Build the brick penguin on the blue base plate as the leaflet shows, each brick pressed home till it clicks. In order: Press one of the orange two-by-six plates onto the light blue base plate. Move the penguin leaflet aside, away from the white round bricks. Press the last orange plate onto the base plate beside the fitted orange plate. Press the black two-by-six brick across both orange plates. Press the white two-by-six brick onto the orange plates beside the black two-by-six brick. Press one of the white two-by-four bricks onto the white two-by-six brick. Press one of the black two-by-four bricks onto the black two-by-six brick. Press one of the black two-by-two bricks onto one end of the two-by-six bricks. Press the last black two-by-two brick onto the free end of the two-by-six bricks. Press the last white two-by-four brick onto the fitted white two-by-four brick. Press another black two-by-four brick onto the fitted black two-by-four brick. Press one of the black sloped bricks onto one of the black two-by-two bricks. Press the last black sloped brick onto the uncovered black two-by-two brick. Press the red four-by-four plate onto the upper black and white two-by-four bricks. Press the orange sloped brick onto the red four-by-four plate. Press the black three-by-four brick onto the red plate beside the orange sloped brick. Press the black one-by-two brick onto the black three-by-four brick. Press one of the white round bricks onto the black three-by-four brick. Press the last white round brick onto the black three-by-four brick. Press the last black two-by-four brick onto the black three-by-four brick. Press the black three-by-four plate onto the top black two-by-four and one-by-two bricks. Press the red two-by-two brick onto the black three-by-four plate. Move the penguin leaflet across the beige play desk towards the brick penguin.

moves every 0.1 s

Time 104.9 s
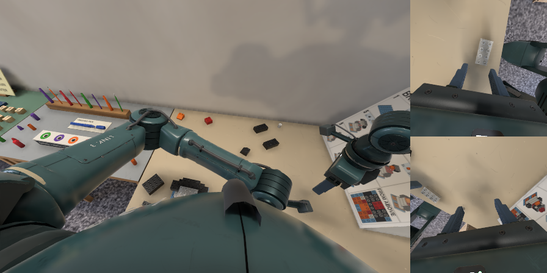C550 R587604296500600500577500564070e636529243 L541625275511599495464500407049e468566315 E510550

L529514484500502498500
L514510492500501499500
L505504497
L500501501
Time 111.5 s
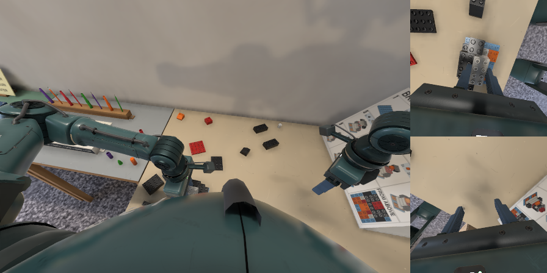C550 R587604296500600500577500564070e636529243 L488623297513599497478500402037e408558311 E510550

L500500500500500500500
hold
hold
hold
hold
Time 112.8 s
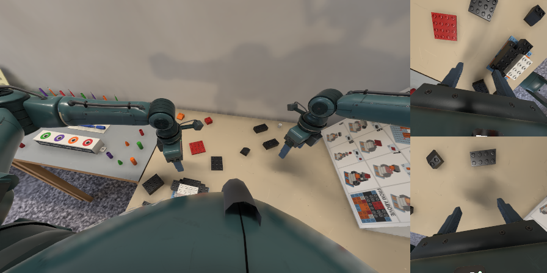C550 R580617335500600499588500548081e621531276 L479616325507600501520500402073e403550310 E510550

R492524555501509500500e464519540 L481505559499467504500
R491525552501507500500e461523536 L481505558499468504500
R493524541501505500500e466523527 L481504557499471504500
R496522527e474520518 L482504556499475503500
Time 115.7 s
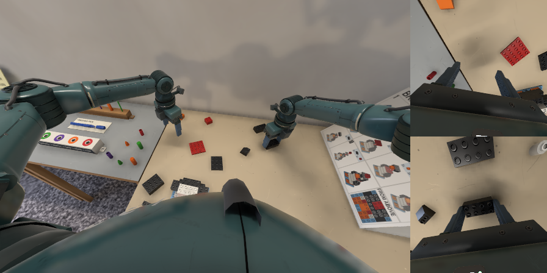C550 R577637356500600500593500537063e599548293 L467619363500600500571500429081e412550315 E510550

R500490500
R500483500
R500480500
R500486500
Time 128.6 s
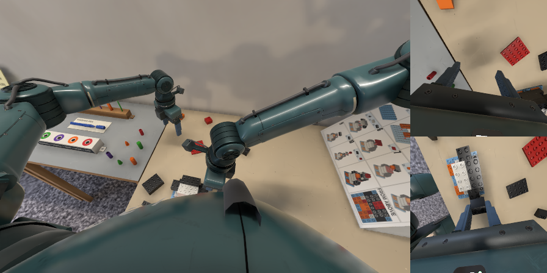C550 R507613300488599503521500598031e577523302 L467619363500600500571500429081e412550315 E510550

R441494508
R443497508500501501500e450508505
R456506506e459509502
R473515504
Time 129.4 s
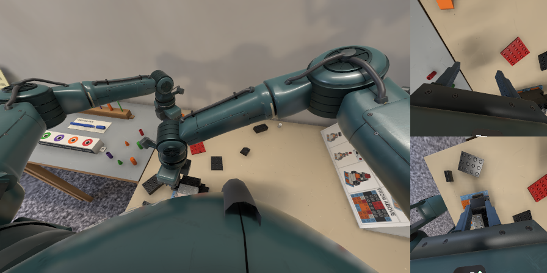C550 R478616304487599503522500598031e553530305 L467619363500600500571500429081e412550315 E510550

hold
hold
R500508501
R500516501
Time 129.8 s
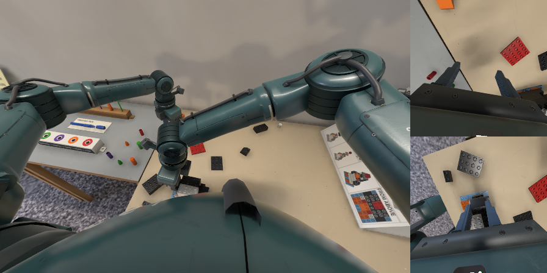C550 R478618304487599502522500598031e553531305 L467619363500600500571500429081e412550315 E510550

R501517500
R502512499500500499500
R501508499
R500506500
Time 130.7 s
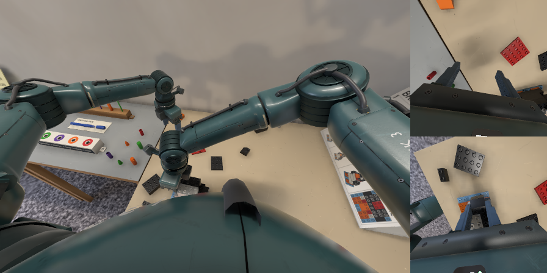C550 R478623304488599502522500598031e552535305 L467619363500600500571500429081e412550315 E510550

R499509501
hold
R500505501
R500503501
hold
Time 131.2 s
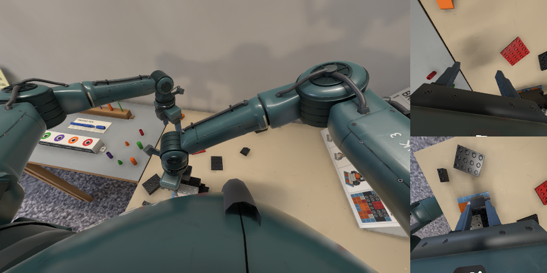C550 R478624304487599503522500598031e552535305 L467619363500600500571500429081e412550315 E510550

R500502501
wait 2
R500501500500500500510
R500501500500500500508
R501500500
hold
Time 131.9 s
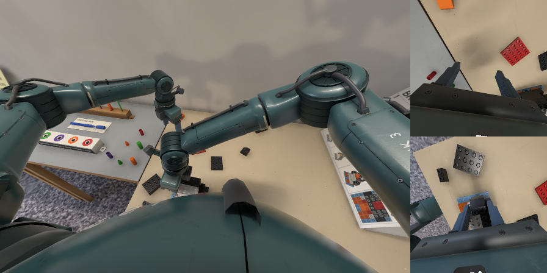C550 R478624304488599503522500598039e552535305 L467619363500600500571500429081e412550315 E510550

R500499500
hold
hold
hold
R500489500
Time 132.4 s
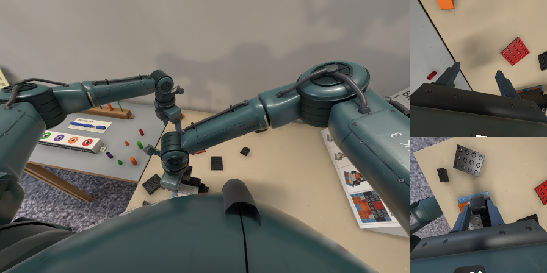C550 R478624304487599503522500598039e552535305 L467619363500600500571500429081e412550315 E510550

R502478501e504485500
R513477508500501499500e513481500
R525483515500502499510
R538491524499505499500
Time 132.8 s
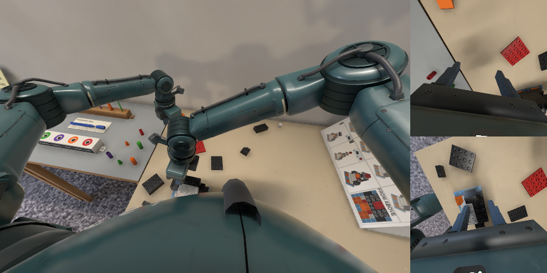C550 R485615308488599503524500597046e558529305 L467619363500600500571500429081e412550315 E510550

R546496528499507498500
R549498530499509497500
R549499530499509497500e536493494
R548500530499510497500
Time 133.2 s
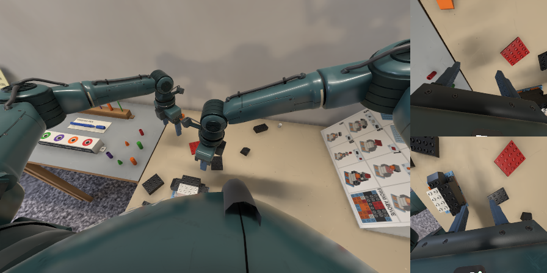C550 R506614321492600503536500593049e574527303 L467619363500600500571500429081e412550315 E510550

R548500530499510497500
R549501529499510497500
R550502529499510497500
R549506530498510497500e520503493
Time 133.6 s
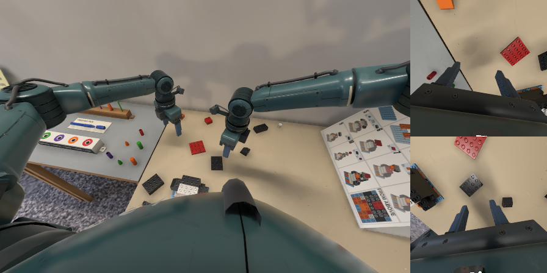C550 R527615333497600502550500587049e587527300 L467619363500600500571500429081e412550315 E510550

R547511529498509497500
R544520527499508497500
R539527524499507498500
R527529517500504499500
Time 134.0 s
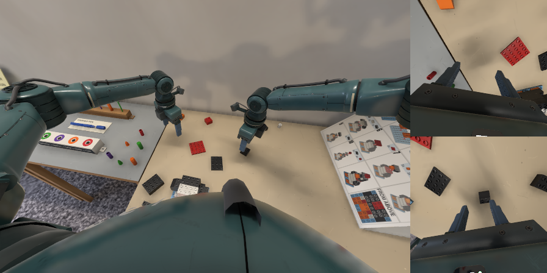C550 R544624344500600500559501581049e592533298 L467619363500600500571500429081e412550315 E510550

R516526510
R506516504
hold
hold
R500499500500501500500
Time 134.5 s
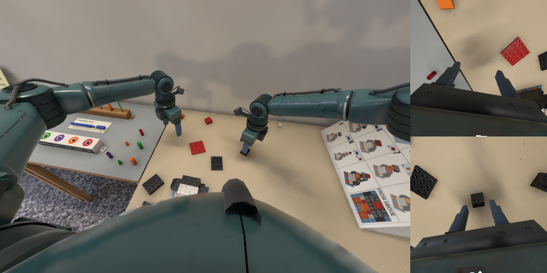C550 R547630346500600500559500581049e592538298 L467619363500600500571500429081e412550315 E510550

R500501500
R500505500500503500500
R499510500500504500500e494503503
R499514500500503500500
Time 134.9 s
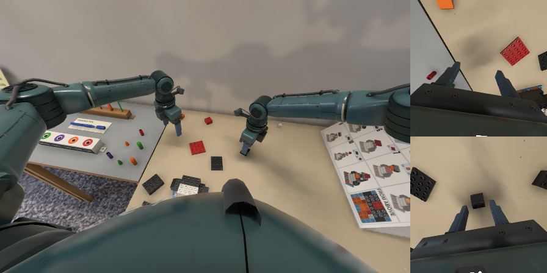C550 R547632346500600500562500578049e591539298 L467619363500600500571500429081e412550315 E510550

R500515500
R501512499
R500507500
hold
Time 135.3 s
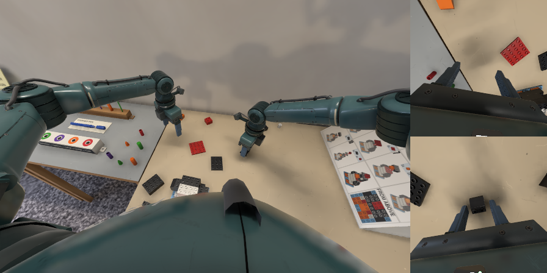C550 R547637346500600500563500578049e590542299 L467619363500600500571500429081e412550315 E510550

hold
R500500500500500500460
R500500500500500500460
R500500500500500500460
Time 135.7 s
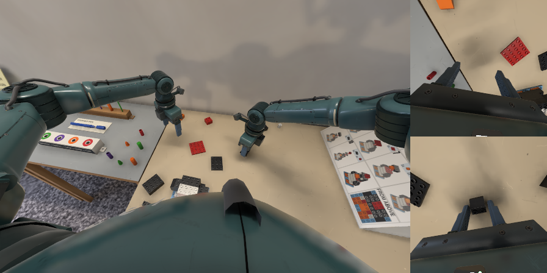C550 R547637346500600500563500578041e590542299 L467619363500600500571500429081e412550315 E510550

R500500500500500500464
hold
hold
R500499500
R500495500
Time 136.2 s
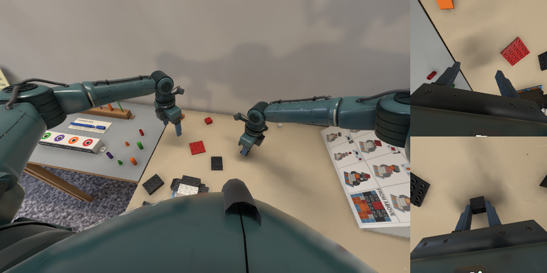C550 R547637346500600500563500578031e590542299 L467619363500600500571500429081e412550315 E510550

R500490500
R500484500
R500480500
R500486500
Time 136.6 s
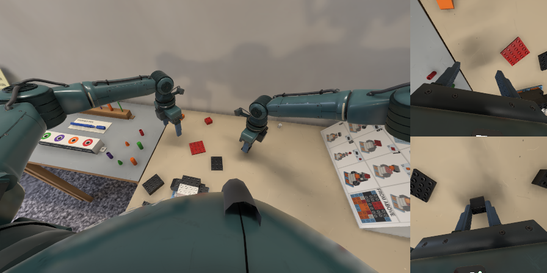C550 R547630346500600500563500578031e592538298 L467619363500600500571500429081e412550315 E510550

R500495500
hold
hold
R491492491500488500500
R483485483500475500500e500486500 Le500501500
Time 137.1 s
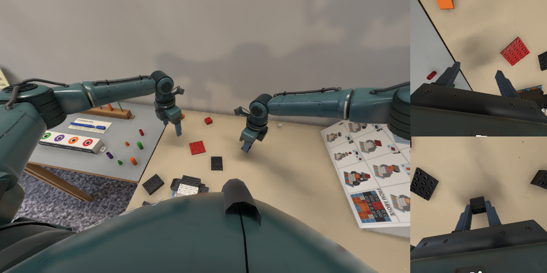C550 R546629346500600500562500579031e592537298 L467619363500600500571500429081e412550315 E510550

R479484479500465499500e498486501
R479489478500459499500e497489501
R479493480500456500500e497494501
R481495481499456500500e497497501
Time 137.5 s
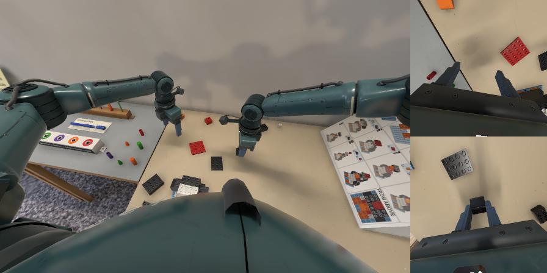C550 R537623336500600501505499600031e591532298 L467619363500600500571500429081e412550315 E510550

R483494483500456500500e497495501
R484494484500456500500e497495501
R484495484500456500500e495498502
R484495484499456500500e495498502
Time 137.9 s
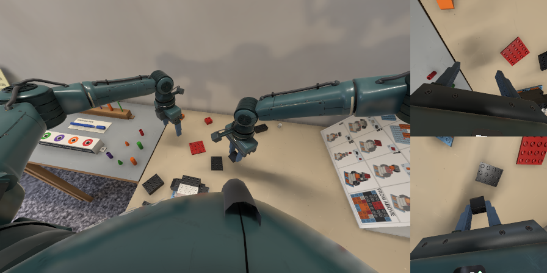C550 R529620328500600501443500582031e589530299 L467619363500600500571500429081e412550315 E510550

R485495484500456500500e494495502
R485495485500456500500
R485496485500456500500
R484495485500456500500
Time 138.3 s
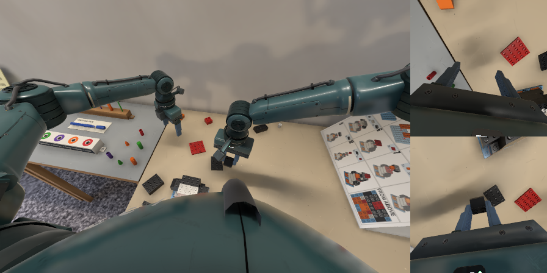C550 R524618323500600500408500539031e587529300 L467619363500600500571500429081e412550315 E510550

R485495484500456500500e490496503
R485495484500456500500e489494503
R484495484500456500500
R483495483500456500500
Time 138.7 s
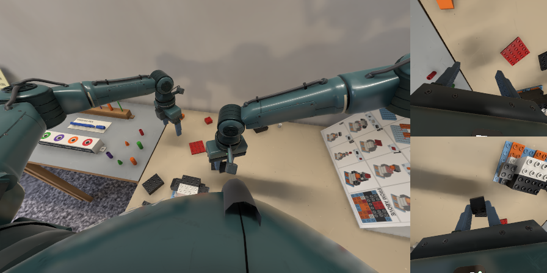C550 R517616315500600500405500468031e583527301 L467619363500600500571500429081e412550315 E510550

R482495482500455500500
R481495481500455500500e483497504
R480495478500456500500e481495504
R478496477500458500500
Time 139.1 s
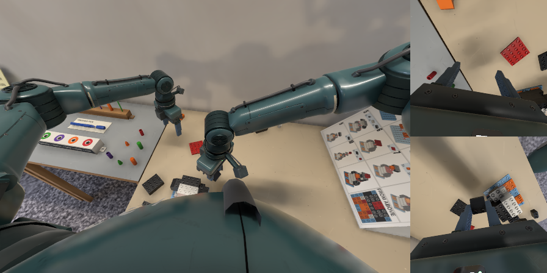C550 R509614308499600500439500421031e576526303 L467619363500600500571500429081e412550315 E510550

R479501478500467500500
R481505481500478500500
R488506488500489500500
R495505495
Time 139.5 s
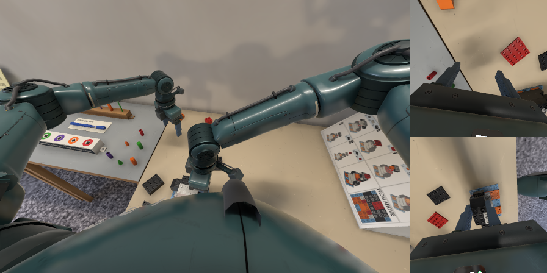C550 R501615299500600500477500403031e569528304 L467619363500600500571500429081e412550315 E510550

R500503500
hold
R500500501500500500500
hold
R500501500
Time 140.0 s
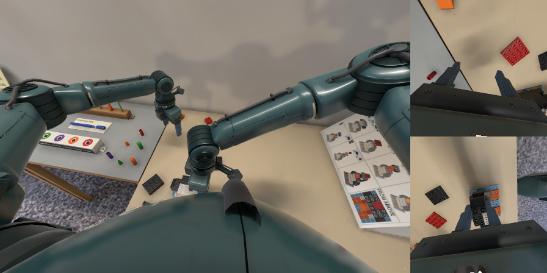C550 R501616299500600500478500402031e569529304 L467619363500600500571500429081e412550315 E510550

R500508499
R500515499499500500500
R499516499
R498512500500500500500
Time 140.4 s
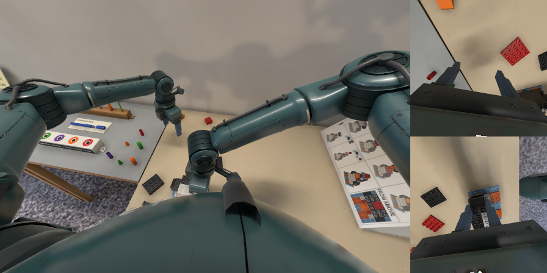C550 R501620299500600499478499402031e568532305 L467619363500600500571500429081e412550315 E510550

R498508500501500500500
R500506500
hold
R500502500
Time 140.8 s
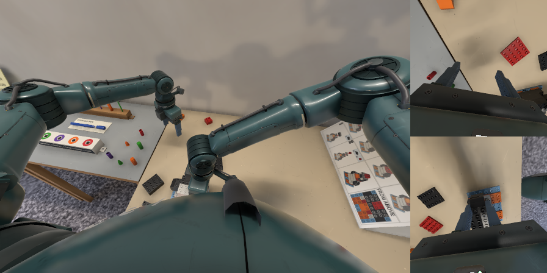C550 R500623299500600500478500402031e567533305 L467619363500600500571500429081e412550315 E510550

hold
hold
R500507500
R500510500499500500500
R501509500
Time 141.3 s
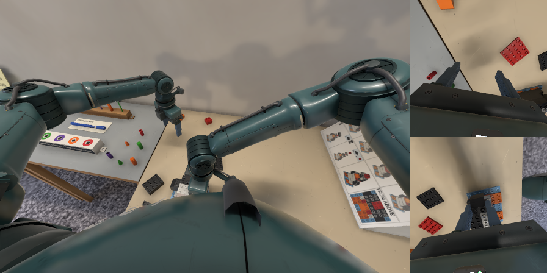C550 R500624299500600500478499402031e567534305 L467619363500600500571500429081e412550315 E510550

hold
R501506500
R501503500
hold
hold
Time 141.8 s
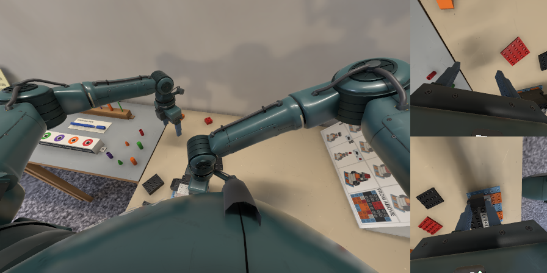C550 R500624299500600499478499402031e567534305 L467619363500600500571500429081e412550315 E510550

R500501500500500500510
R500500500500500500508
hold
hold
hold
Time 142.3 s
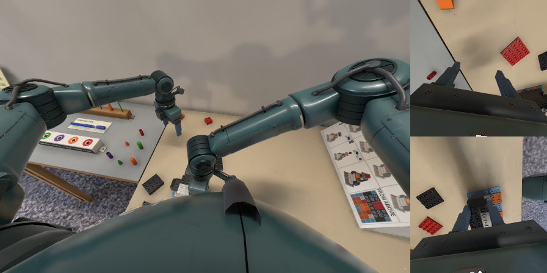C550 R500624299500600499478499402039e567534305 L467619363500600500571500429081e412550315 E510550

hold
R500488500e501490499 L517501494500508500500
R502477500e505482499 L535503487500518500500e518503508
R517473503500503500500e520480496 L548509481500527500500e527504510
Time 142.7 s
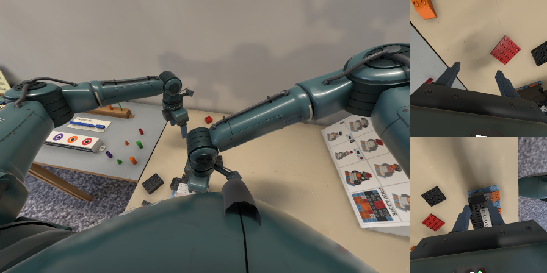C550 R501617299499600499478499402039e568530304 L476619359500600500558500418081e416551316 E510550

R534476505500506500500e536480492 L551516480501531500500e533507510
R549481506500510500500e550482486 L543525482500526500500e530514507
R557483507500513500500e556482480 L530523489500517500500e524512504
R561485508500514500500 L515514494
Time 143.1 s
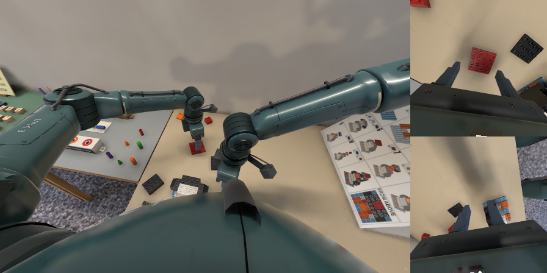C550 R522609302499600500463499407039e587522299 L492629353499600500528500404081e428555320 E510550

R560486507500513499500 L505505497
R551487506500510499500 L500501500500500499500
R540490505500506499500
R522495503
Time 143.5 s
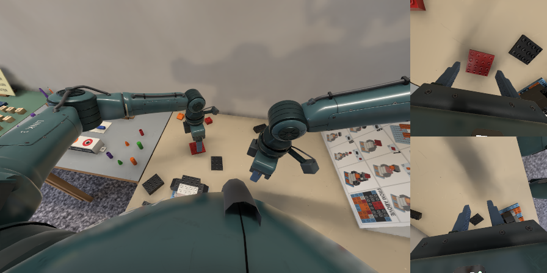C550 R542604304499600500451500413039e607519287 L493629353500600500527500404081e429556320 E510550

hold
R500500500
hold
L500501500
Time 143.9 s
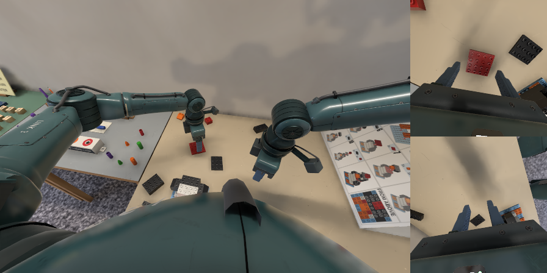C550 R543604304500600500451500413039e609518285 L493629353500600500527500404081e429556320 E510550

L500506499500501500500
L500512498500502500500
L500518499
L500519500
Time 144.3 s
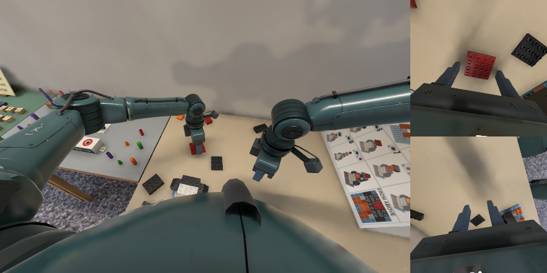C550 R543604304500600500451500413039e609518285 L493634352500600500526500403081e429558319 E510550

L500514500
L500508500
hold
L501501500
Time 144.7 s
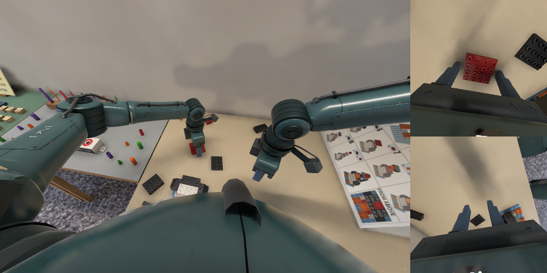C550 R543604304500600500451500413039e609518285 L493638352500600500526500403081e430560319 E510550

L501500500500500500460
L500500500500500500460
L500500500500500500460
L500500500500500500460
